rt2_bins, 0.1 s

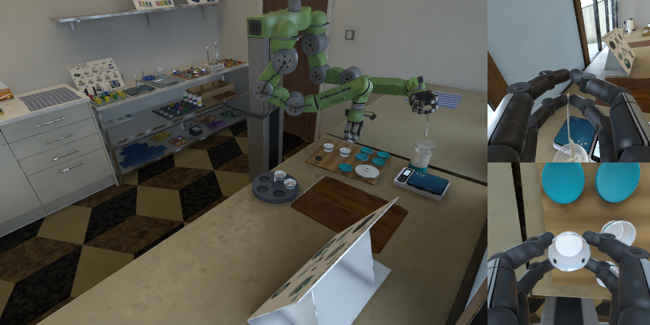R 405 -66 78, 0 -1 -100, -11 -99 1, 32, tips 18 -24 146, 18 24 146, -18 25 146, -18 -24 146. L 679 -109 294, 29 -96 0, -92 -28 -26, 0, tips 18 7 146, 18 -6 146, -18 -7 146, -18 8 147. Base. Camera 630 -1421 759, -46 71 -54, 85 52 -5

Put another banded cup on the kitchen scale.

0 133 126 128 128 128 128 220 128 128 128 128 128 128 128 128 128 128 128 128 128 128 128 128 128 128 255 128 128 128 128 128 128 128 128 128 128 128 128 128 128 128
